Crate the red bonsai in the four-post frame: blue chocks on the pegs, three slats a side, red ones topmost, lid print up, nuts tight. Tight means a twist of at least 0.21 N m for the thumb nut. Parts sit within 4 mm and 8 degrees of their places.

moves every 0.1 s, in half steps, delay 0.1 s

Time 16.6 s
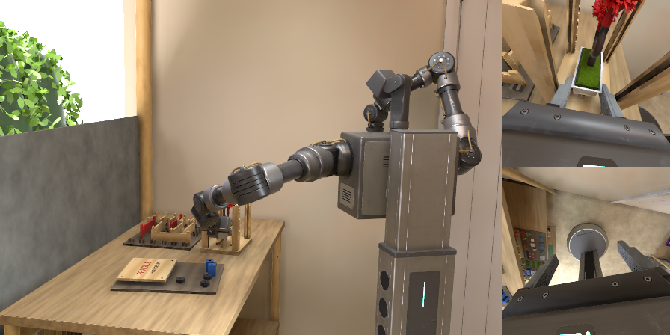C509 R624589819500600500597500523110e682489808 L477640756521551584597500476049e501578652

L507516525e492524512
L509520531
L507522525503498501500
L506522515
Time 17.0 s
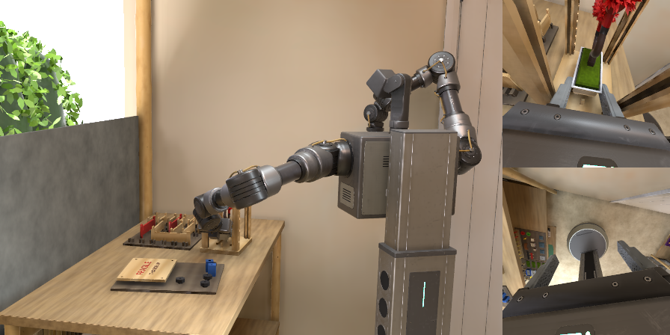C509 R624589819500600500597500523110e682489808 L478644761521550584597500476049e498582655

L505520507502500499500
L503512501
hold
hold
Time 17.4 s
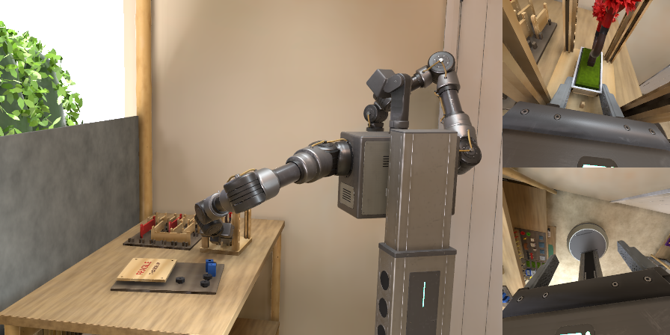C509 R624589819500600500597500523110e682489808 L479647763521549585597500476049e498584656

L500498500
hold
hold
hold
L500500500500500500510
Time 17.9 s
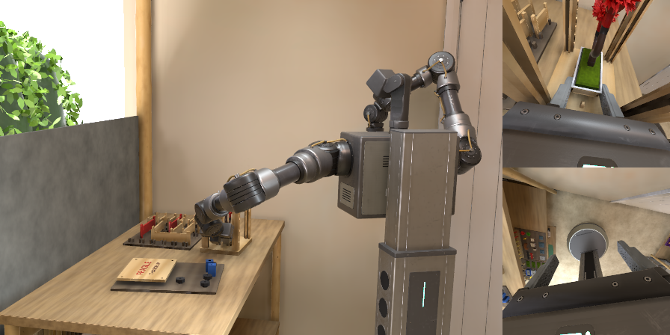C509 R624589819500600500597500523110e682489808 L479647763521550584597500476049e498584656

L500500500500500500507
hold
hold
hold
L496490484
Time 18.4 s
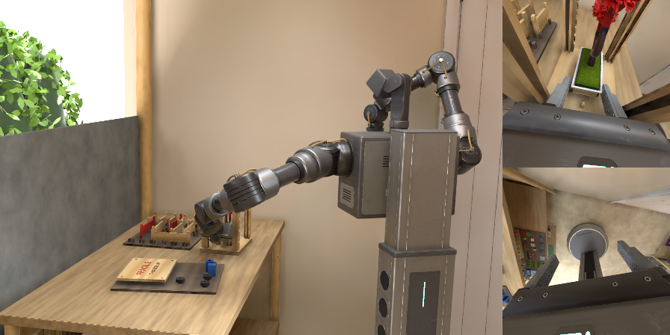C509 R624589819500600500597500523110e682489808 L478647763521550584597500476056e498584656

L493480464
L489472449
L488468445
L485466444
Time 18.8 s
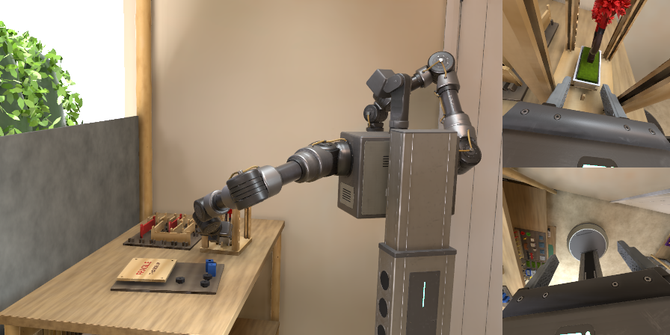C509 R624589819500600500597500523110e682489808 L477643755521550584597500476056e502578652

L485464444
L489454449e529466476
L490440457e528466477
L495422474
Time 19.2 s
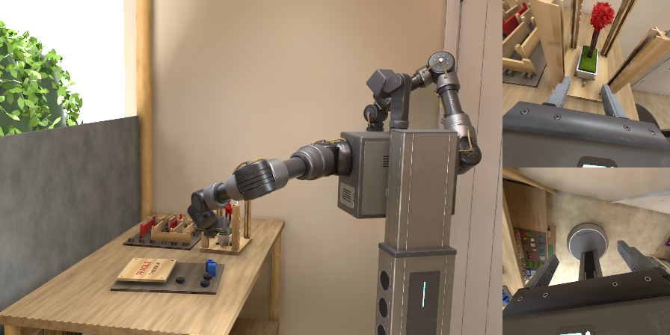C509 R624589819500600500597500523110e682489808 L474635744521550584597500476056e507571647

L499408492
L501398504
L502398506
L503400507
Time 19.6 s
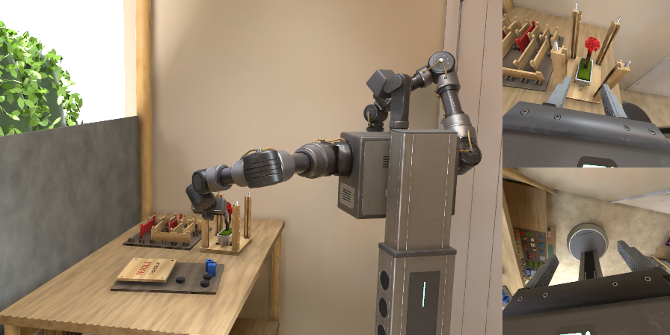C509 R624589819500600500597500523110e682489808 L473616742521550584597500476056e511561644

L503406507
L505430518e503488497
L505458526e493500505
L505482524
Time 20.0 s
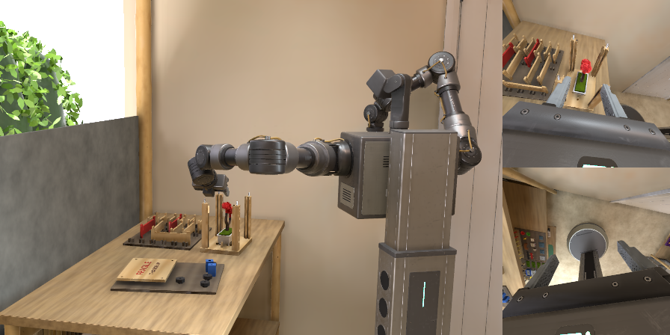C509 R624589819500600500597500523110e682489808 L474599745521550584597500476056e512556644

hold
hold
hold
hold
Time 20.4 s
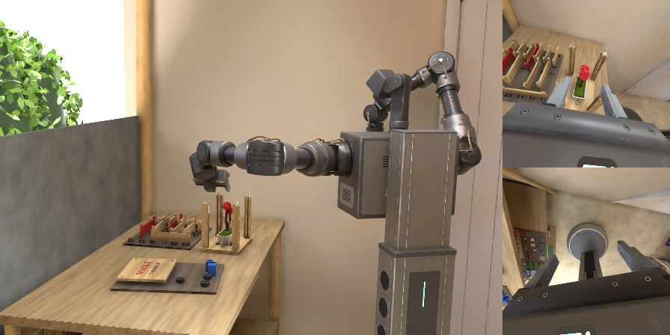C509 R624589819500600500597500523110e682489808 L475598747521550584597500476056e512557644

hold
L502494506503502501500
L509478518506508504500
L520450537512518508500
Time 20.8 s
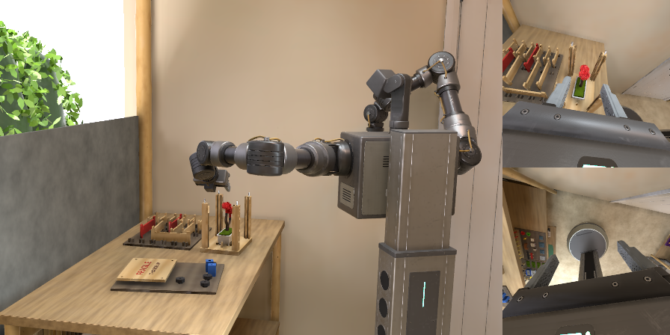C509 R624589819500600500597500523110e682489808 L475597747522549585597500475056e511557645

L536420557519532512500
L559394572527544515500e456494532
L584374575533556520500e448492539
L611360567536566523500e443492547
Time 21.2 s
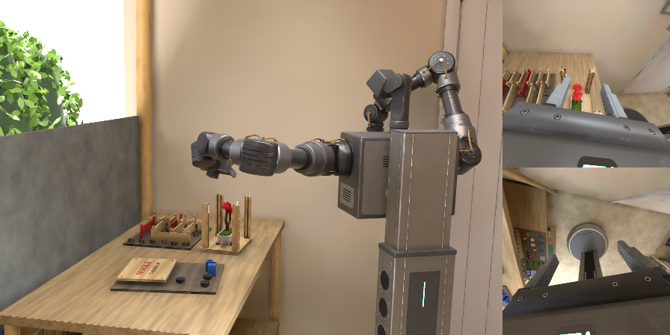C509 R624589819500600500597500523110e682489808 L484580759538539584587514454056e503555651

L634356548538574526500e440496551
L649362521539582530500e437498560
L657376490540588532500e436502567
L653396459539590535500e439502570
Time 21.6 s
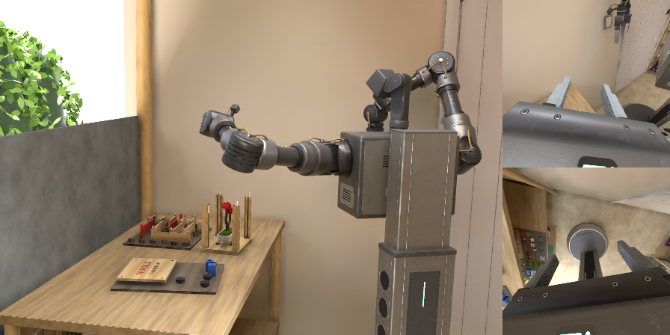C509 R624589819500600500597500523110e682489808 L511552767571531563548544424056e491554662

L637422433538588537500e443506571
L614446416536582538500e450508570
L592468410534576539500e455508566
L566488413531568537500e460508564
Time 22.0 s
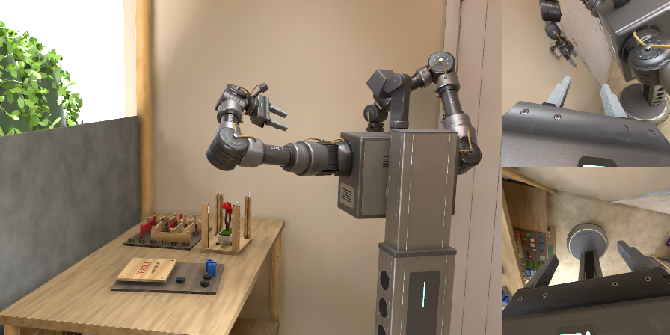C509 R624589819500600500597500523110e682489808 L535539756587540528494566425056e483554673

L543502422526558535500e466508558
L525506435522546530500e473508547
L512508453517534521500e482506537
L506508470512524515500e486506525
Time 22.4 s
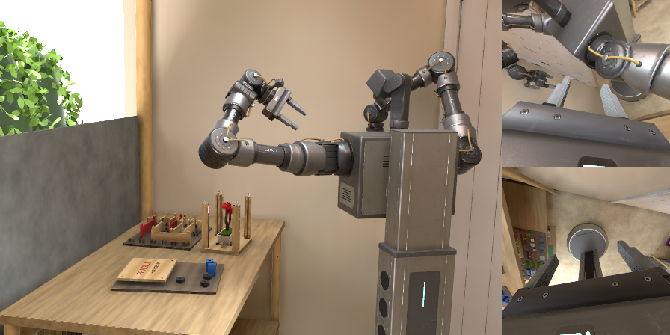C509 R624589819500600500597500523110e682489808 L545538739580560502448571453056e476555685

L503506484
hold
L500500500500502500500
hold
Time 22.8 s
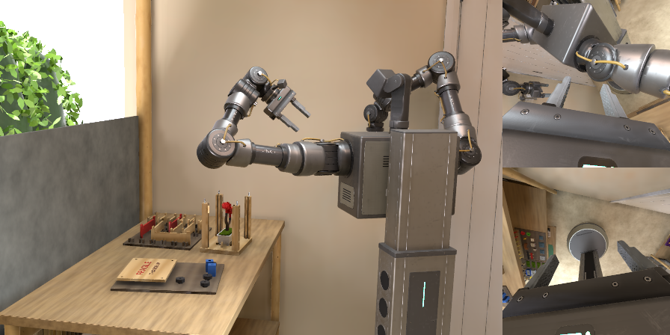C509 R624589819500600500597500523110e682489808 L546539736577564498441570459056e475556687

hold
hold
L501496497503502501500
L502492493509506501500
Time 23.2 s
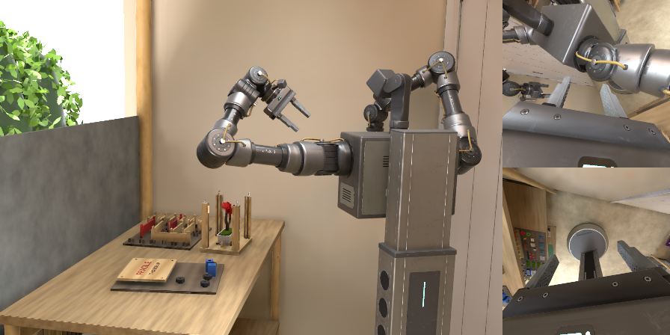C509 R624589819500600500597500523110e682489808 L546539736577564498441570460056e475556687

L502486489520512501500
L504480481529520504500
L504474471539528507500
L503472463550534507500
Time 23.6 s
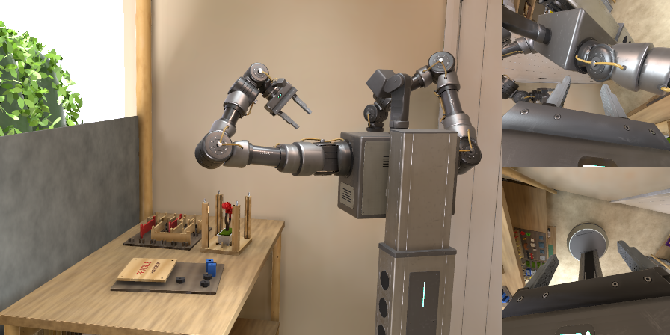C509 R624589819500600500597500523110e682489808 L546535732575566500435574483056e471558695

L499472453560540507500
L494476445569544508500
L487480438576548508500e481500601
L479488439582552507500e486498621
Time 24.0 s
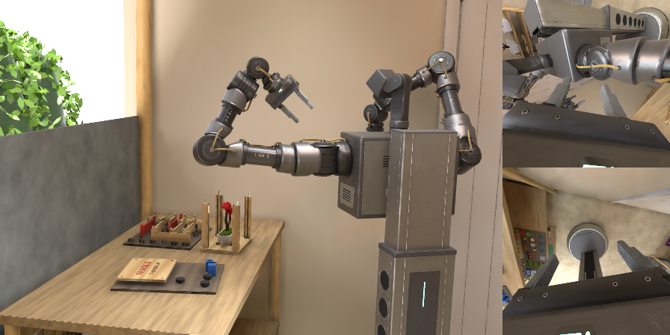C509 R624589819500600500597500523110e682489808 L545530721572568511433565536056e468560710

L471496440587556503500e493494635
L462506446591556502500e504480635
L456512451591558498500
L451514461590558496500e524462632
